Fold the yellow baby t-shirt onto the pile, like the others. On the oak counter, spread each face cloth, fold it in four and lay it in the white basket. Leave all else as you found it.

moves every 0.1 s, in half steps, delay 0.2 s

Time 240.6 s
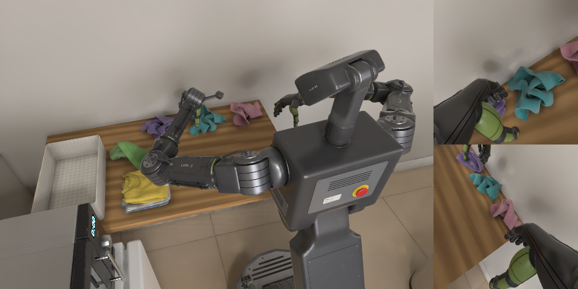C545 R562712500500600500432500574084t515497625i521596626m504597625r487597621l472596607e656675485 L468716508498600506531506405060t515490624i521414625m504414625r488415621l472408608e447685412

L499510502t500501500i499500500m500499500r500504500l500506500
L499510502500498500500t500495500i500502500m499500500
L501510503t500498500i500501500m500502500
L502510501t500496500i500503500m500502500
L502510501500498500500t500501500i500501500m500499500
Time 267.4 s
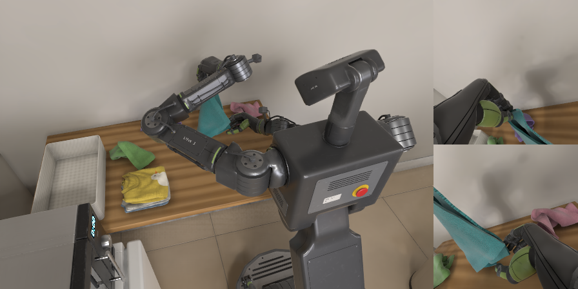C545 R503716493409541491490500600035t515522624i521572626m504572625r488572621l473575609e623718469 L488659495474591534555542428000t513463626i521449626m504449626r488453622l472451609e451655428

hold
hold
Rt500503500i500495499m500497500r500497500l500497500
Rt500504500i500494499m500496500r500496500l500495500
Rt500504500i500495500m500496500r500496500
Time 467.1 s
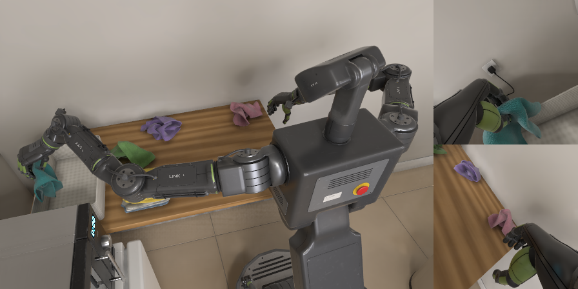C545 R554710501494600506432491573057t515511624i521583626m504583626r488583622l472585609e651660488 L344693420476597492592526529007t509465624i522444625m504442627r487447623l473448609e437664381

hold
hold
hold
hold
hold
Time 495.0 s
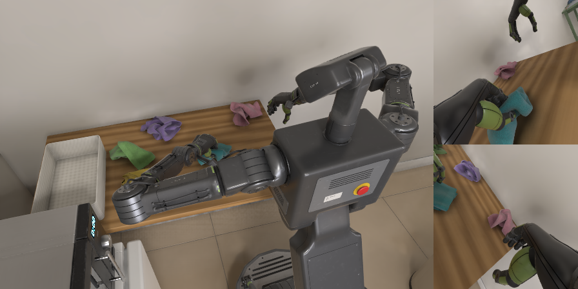C545 R554710501494600506432491573057t515511624i521583626m504583626r488583622l472585609e651661489 L487729470519592536458540419005t521463625i521441626m504445625r488422622l473417609e439668368

L494508480503500499500
L495508481504500498500
L496506488
hold
L500500496502500501500
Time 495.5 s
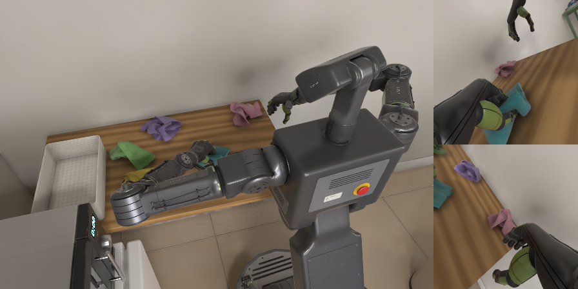C545 R554710501494600506432491573057t515511624i521583626m504583626r488583622l472585609e651661489 L485732465520590538459543420005t521463625i521441626m504445625r488422622l473417609e440666364

hold
hold
hold
L500498493496500502500t495489496i499507498m500499500r500506501l499507501
L497496486492500505500t493516499i499487499m500482500r500506500l499509500
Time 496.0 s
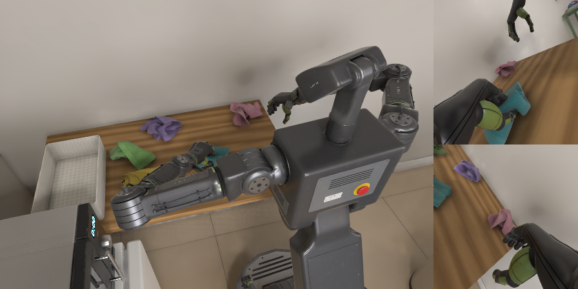C545 R554710501494600506432491573057t515511624i521583626m504583626r488583622l472585609e651661489 L484733464520590539459544420005t521463625i521441626m504445625r488422622l473417609e440667363

L493492484490500505500t492531498i499472498m500473499r500493500l500496500
L493492484490500505500t494534497i500470497m500474497
L495492485490500505500t499517499i500484499m500486499
L497494486490500505500t501501501i501499501m500497501
L497494489490500505500t502494502i500505502
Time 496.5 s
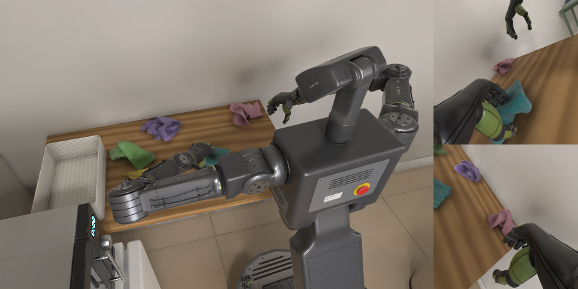C545 R554710501494600506432491573057t515511624i521583626m504583626r488583622l472585609e651661489 L482732461518593533458538418057t513490624i520416625m504420624r487419622l472416609e439661363

L496494488491500506500
L496492488491500506500
Re501500498 L497492489491500504500i500501500e501498494
L496492491491500504500
L499492490491500506500
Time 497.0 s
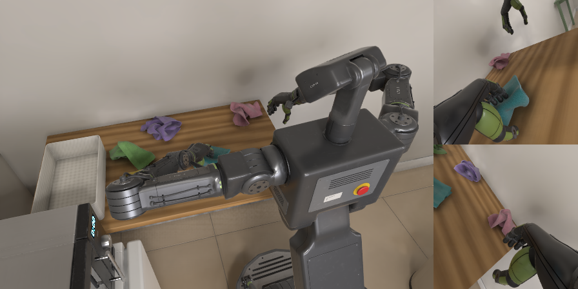C545 R554710501494600506432491573057t515511624i521583626m504583626r488583622l472585609e651661489 L481731457513596524456528415058t515490625i521416626m504417625r487417622l472415609e440656363

L498494487490500505500
L498496492491500504500
L500496496
L501496498499500502500
hold
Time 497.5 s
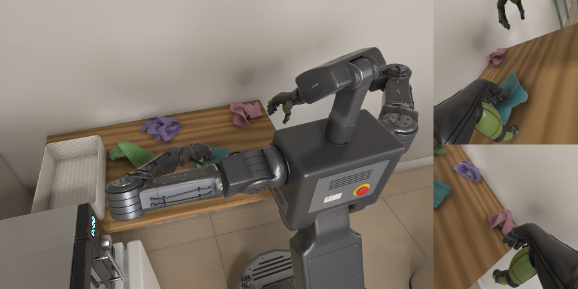C545 R554710501494600506432491573057t515511624i521583626m504583626r488583622l472585609e651661489 L479730454509598516455518413058t515490625i521417626m504417625r487417622l472415609e440655362

hold
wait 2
L504498498
L506498499
hold
hold
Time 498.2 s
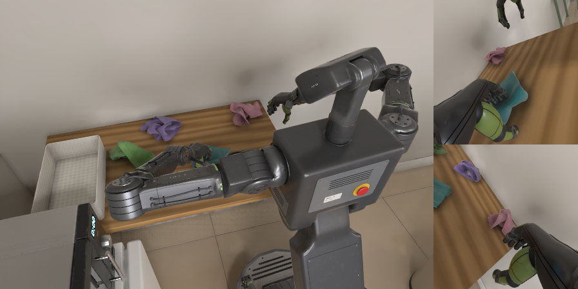C545 R554710501494600506432491573057t515511624i521583626m504583626r488583622l472585609e651661489 L479730454508598515454517413058t515490625i521417626m504417625r487417622l472415609e440655362

hold
L504476498493490503500t500513500i500487500m500487500r500487500l500492498
L502454497487480506500t500515500i500485500m500485500r500485500l500489497
L501452498486476508500r500488499
L502462501487476506500
L503474502491474504500r500498500l500497499
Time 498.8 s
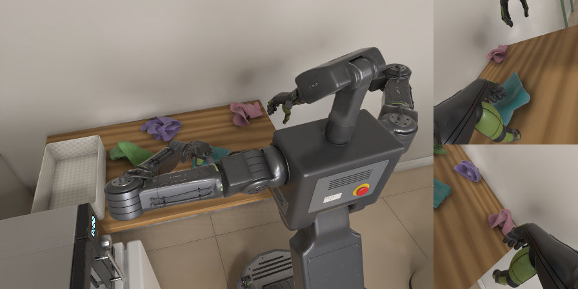C545 R554710501494600506432491573057t515511624i521583626m504583626r488583622l472585609e651661489 L479725454505599511461512409079t515500625i521406626m504406626r487406622l472407608e440653361

L503482502496472502500l500497499
L507484504498472499500
L509486505498470499500
L511488509498470499500
L512488512500470500500e496546526
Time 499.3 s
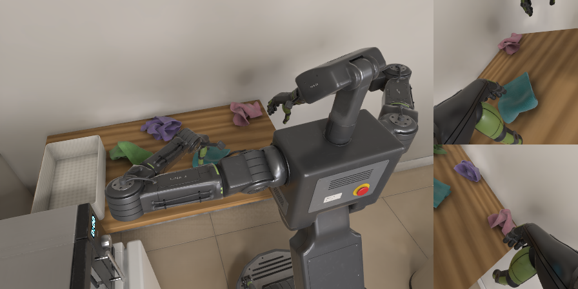C545 R554710501494600506432491573057t515511624i521583626m504583626r488583622l472585609e651661489 L480718455501600504484504401088t515505625i521402626m504402625r487401622l472401605e440656363

L512490515499470502500e496550537
L516492517497472501500e498560548
L519492519497472501500e502568558
L518492520497470501500e508572564
L519492523497470501500e513570571
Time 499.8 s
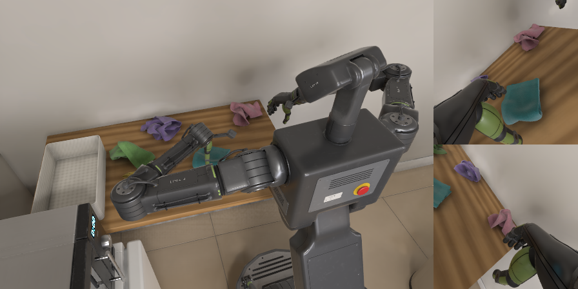C545 R554710501494600506432491573057t515511624i521583626m504583626r488583622l472585609e651660489 L482716458501600502513502401088t515505625i521402626m504402625r487401622l472401605e439669371

L520496524497472501500e519564575
L522496525499472502500
L522496525499472502500
L516498517499484502500
L507498504
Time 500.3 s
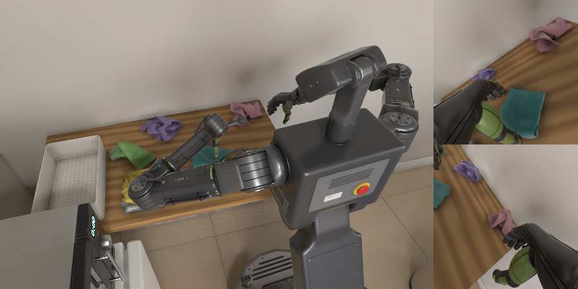C545 R554710501494600506432491573057t515511624i521583626m504583626r488583622l472585609e651660489 L487715465500600500537500407088t515505625i521402626m504402625r487401622l472401605e443686390

L502498497500500500500
L500498496
hold
hold
hold
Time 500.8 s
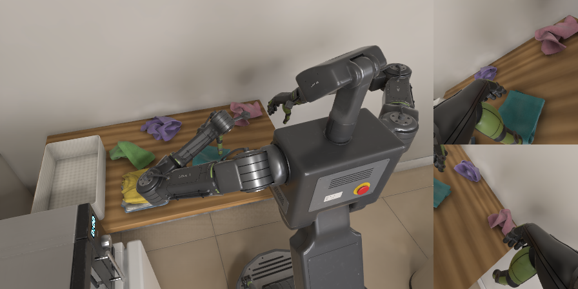C545 R554710501494600506432491573057t515511624i521583626m504583626r488583622l472585609e651660489 L489715468500600500546500411088t515505625i521402626m504402625r487401622l472401605e446690397

L501498498
L499498497
hold
hold
hold
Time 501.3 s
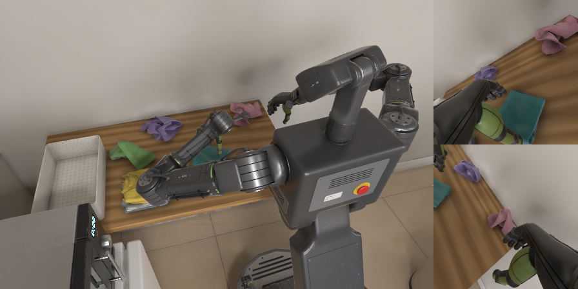C545 R554710501494600506432491573057t515511624i521583626m504583626r488583622l472585609e651660489 L489715467500600500546500411088t515505625i521402626m504402625r487401622l472401605e445690396

L499498497500488500500t500496500i500504500m500505500r500505500l500504502
L496500495500474500500
L496502495500470500500m500505500r500504500l500504502
L496502495500470500500t500497500i500503500m500505500r500505500l500504502e506502525
L494502494500470500500t500497500i500503500e501492522
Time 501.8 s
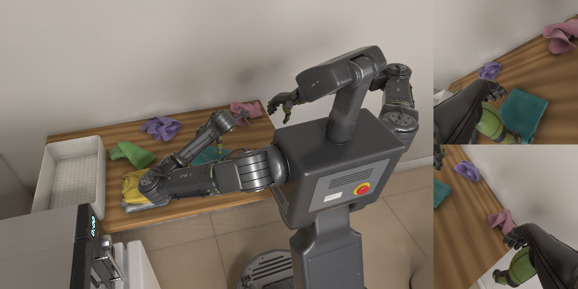C545 R554710501494600506432491573057t515511624i521583626m504583626r488583622l472585609e651660489 L488715467500600500554500416081t515501625i521405626m504406625r487405622l472404607e446691398

L495504492500472500500t500497500i500503500m500502500e501490522
L495506492500472500500t500497500i500502500e496480521
L495508492500472500500t500497500m500502500e491462523
L495508492500470500500t500499500m500501500e488442528
L496508491500470500500t500495500i500502500m500502500e489442529
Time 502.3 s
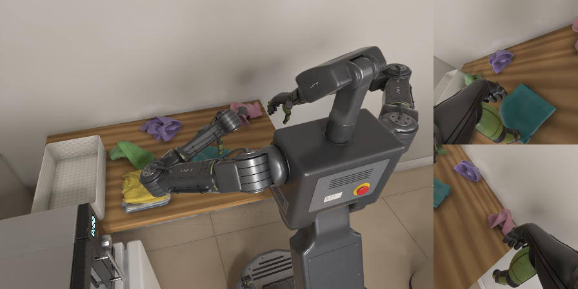C545 R554710501494600506432491573057t515511624i521583626m504583626r488583622l472585609e651660489 L486717466501600500577499437072t515497625i521410626m504410625r487409622l472408608e447689404

L496508491500470500500t500502500i500499500m500499500e492450525
L496510491500472500500t500495500i500502500m500501500e497456524
L495512490500480500500t500502500i501500500m500499500e502474515
L495514490500486500500m500499500e500492504
L496518488500490500500i500499500e500498500
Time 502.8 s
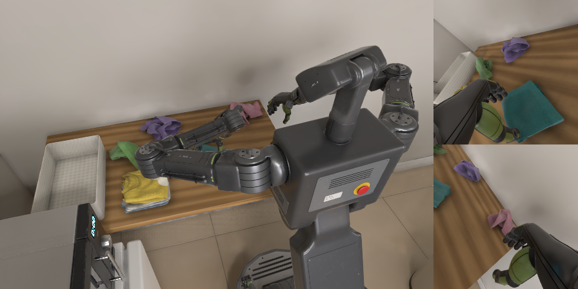C545 R554710501494600506432491573057t515511624i521583626m504583626r488583622l472585609e651660489 L485720464500600500592500460067t515493625i521411626m504412625r487409622l472408608e444675411

L497522486500492500500e498492499
L497524486500494500500e499484502
L497524486500494500500e497486501
L498522485e498494496
L498522485t500501500i500499500r500504500l500503501e499498494
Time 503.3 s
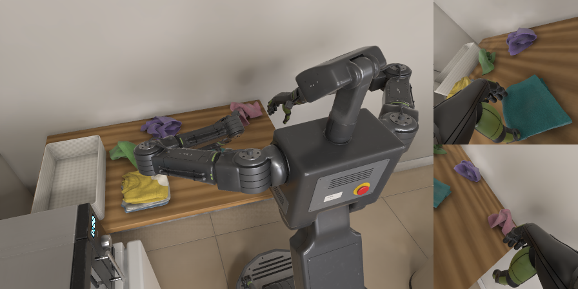C545 R554710501494600506432491573057t515511624i521583626m504583626r488583622l472585609e651660489 L483727461500600500595500468070t515496625i521410626m504411625r487409622l472408608e444672411

L498522485t500495500i500502500m500502500r500506500l500505501
L498518487t501490500i500505500m500503500
L499510490t501486500i500507500m500504500
Li500506500m500505500r500503500l500502500
L501500498t500495499m500505499r500505500l500505500
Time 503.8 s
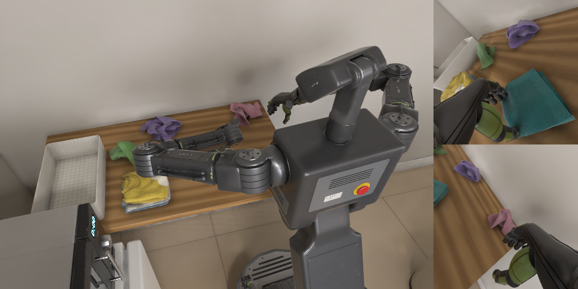C545 R554710501494600506432491573057t515511624i521583626m504583626r488583622l472585609e651660489 L482733457500600500595500469062t515490625i521413626m504413625r488415622l472413609e443672409

Li500504499m500506499r500507500l500507500
Li500504499m500505500r500507500l500507500
Li500503500r500506500l500505500
L501496498t499500500
L503484499t499505501i500496501m500496501r500496501l500496500
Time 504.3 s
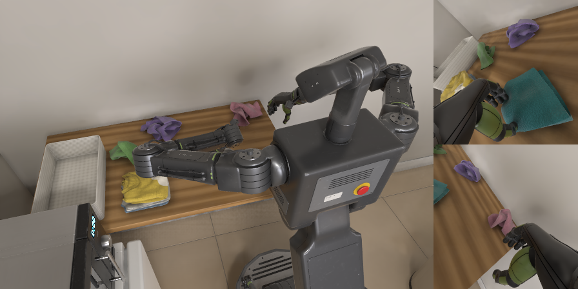C545 R554710501494600506432491573057t515511624i521583626m504583626r488583622l472585609e651660489 L482733457500600500595500469048t516484624i521420625m504420625r488422622l472421609e443672408

L502470501t500515501i500486501m500486501r500483501l500484498
L502466504t500521500i500481500m500480500r500478500l500481497
L502468504t500517499i500485499m500484499r500482499l501486497
L504470505500502500500t500509499r500490499e502484508
L506474506l500496498e502476513
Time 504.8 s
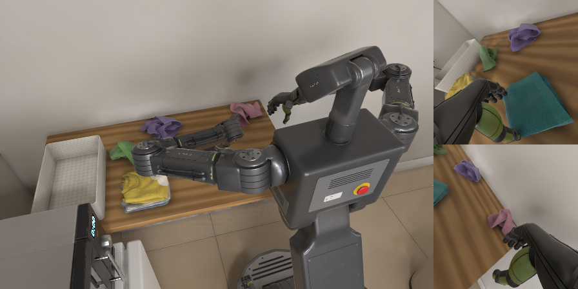C545 R554710501494600506432491573057t515511624i521583626m504583626r488583622l472585609e651660489 L482727458500600500595500469081t515501625i521404626m504405626r487406623l472405607e443671409

L509478512500504500500e503472518
L510480518500506500500e505468522
L511480521500506500500e509470524
L513482524500504500500e509472527
L514484530500504500500e513472532
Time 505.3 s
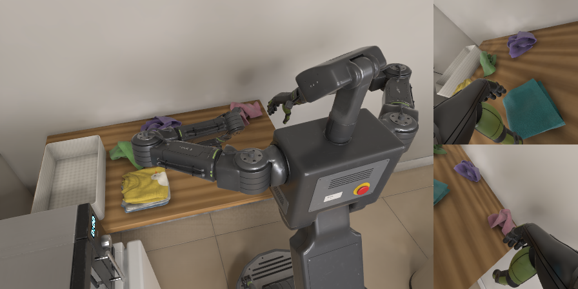C545 R554710501494600506432491573057t515511624i521583626m504583626r488583622l472585609e651660489 L484721461500600500594500465091t515506624i521400625m504400625r487400622l472401605e443664412

L514488530500506500500e514476530
L510492518e508488517
Le504500505
hold
hold
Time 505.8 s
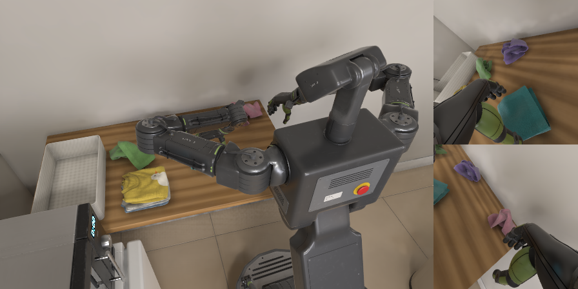C545 R554710501494600506432491573057t515511624i521583626m504583626r488583622l472585609e651660489 L487719468500600499592500462091t515506624i521400625m504400625r487400622l472401605e446658419

hold
hold
L500508500t500494500i500505500m500506500r500504500l500505502
L498518499
L497522498t500495500i500505500m500506500r500504500
